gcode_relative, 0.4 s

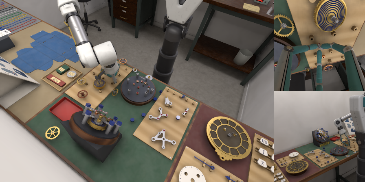R 348 -199 891, -37 -19 -91, -55 -74 38, 13, tips 0 -13 199, 11 7 200, -11 6 200. Camera 827 175 1547, -56 -25 -79, -50 86 8

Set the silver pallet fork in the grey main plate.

G91 G1 X-0.8 Y-0.5 Z-1.7 A0.0 B0.0 C0.0 S11.3
M100 (thumb) 0.0 2.5 -0.8
M100 (index) -1.5 -0.4 0.0
M100 (middle) 0.2 0.0 0.0
